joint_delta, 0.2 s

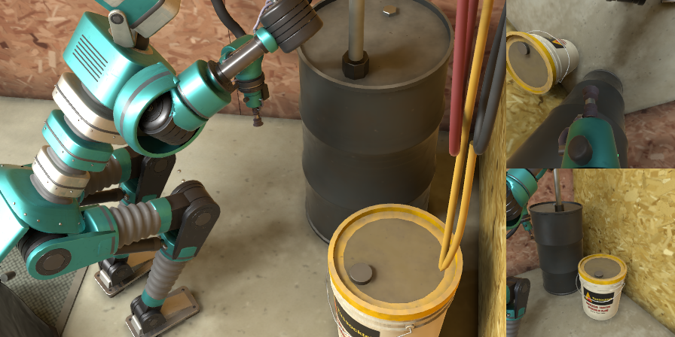R joints 169 18 -138 144 98 -58 85, 366 -123 558, -10 -29 -95, -34 91 -24, 40. Torso joints 104. Camera -250 -1180 1831, 32 57 -76, 82 -57 -9

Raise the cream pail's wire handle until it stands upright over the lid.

R410506448490391445486500
